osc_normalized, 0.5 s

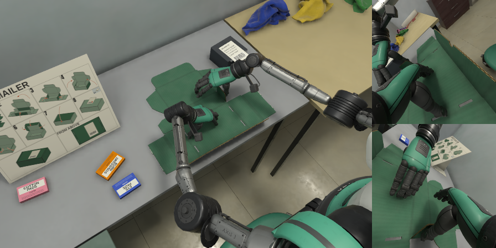R 663 -21 852, 15 14 -98, 37 91 18, 96, tips 15 -13 122, 21 103 125, 4 105 125, -12 104 122, -27 100 105. L 562 84 815, 2 -3 -100, -1 100 -3, 96, tips 15 12 122, 21 -106 124, 4 -106 125, -13 -107 122, -28 -104 102. Base. Camera 124 456 1777, 44 -29 -85, -52 -85 2

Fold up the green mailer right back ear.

[-0.021, 0.002, 0.033, 0.000, -0.047, 0.044, -0.46, -0.001, 0.007, 0.000, -0.001, -0.133, 0.001, 0.000, -0.129, 0.001, 0.001, -0.122, -0.002, -0.002, -0.117, 0.019, 0.000, 0.000, 0.000, 0.000, 0.000, 0.000, -1.00, 0.000, 0.000, 0.000, 0.000, 0.000, 0.000, 0.000, 0.000, 0.000, 0.000, 0.000, 0.000, 0.000, 0.000, 0.000, 0.000, 0.000, 0.000]
